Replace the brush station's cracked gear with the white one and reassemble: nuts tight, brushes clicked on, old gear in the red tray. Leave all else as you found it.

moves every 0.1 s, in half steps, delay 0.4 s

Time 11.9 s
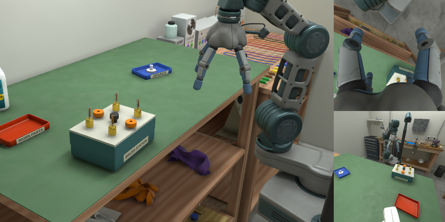C525 R543597509500600500423500436161t500407658i593500658m500593658r407500658e602571524

hold
R487496516499492504500
R467488535497478508500
R453484552497468511500
R447484555497464514500
R449482554499466516500
R449482554499466516500
R449484554499466516500
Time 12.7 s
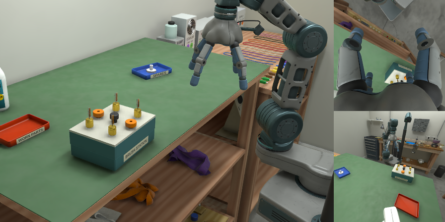C525 R538596514496600498430496428161t500407658i593500658m500593658r407500658e601570525

R449484554497466514500
R449482554497466517500
R449484554499466518500
R463488539500474514500
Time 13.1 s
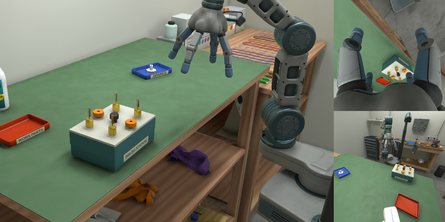C525 R527592525487599494452488413161t500407658i593500658m500593658r407500658e594570528

R484494518501488507500
R497498503
hold
hold
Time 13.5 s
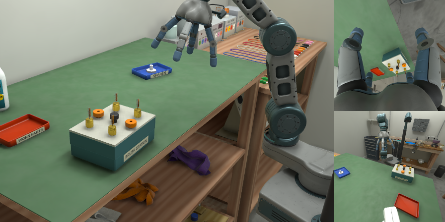C525 R516588536478597487477482404161t500407658i593500658m500593658r407500658e584572533

hold
hold
R500500500
hold
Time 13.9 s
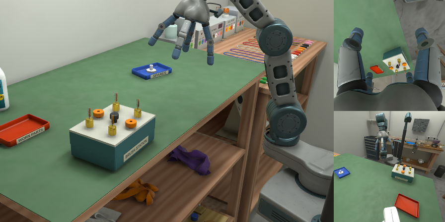C525 R515588537476596487480482404161t500407658i593500658m500593658r407500658e581573534

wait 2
B500500501
B500500508
B500500520
R500500497 B500500535
B500500547
B500500556
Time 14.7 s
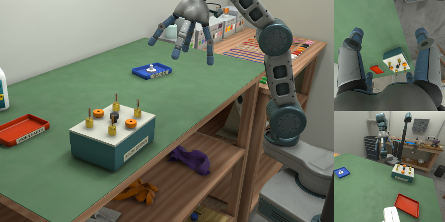C525 R515588537476596487480482404161t500407658i593500658m500593658r407500658e581573534

R499500499 B500500564
B500500570
B500500573
R501500499 B500500574
